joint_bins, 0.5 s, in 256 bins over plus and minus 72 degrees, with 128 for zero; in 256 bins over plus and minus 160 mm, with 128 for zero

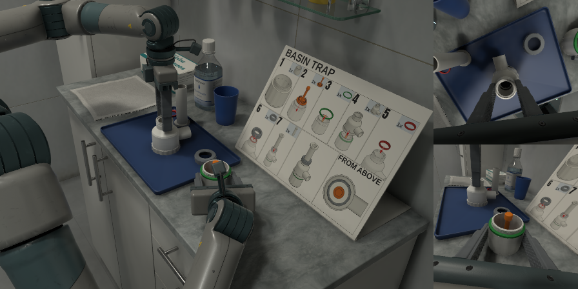R joints -10 38 13 130 -102 55 -30, 519 -269 29, 67 67 -33, 71 -71 0, 71. L joints 88 9 -82 94 -91 97 53, 564 -58 85, 0 0 -100, -53 -85 0, 44. Torso joints 646. Base. Camera -131 -787 660, 66 52 -54, 63 -77 2

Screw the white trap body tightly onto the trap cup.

128 128 128 128 128 128 128 121 131 123 130 125 131 130 136 67 128 128 128 128
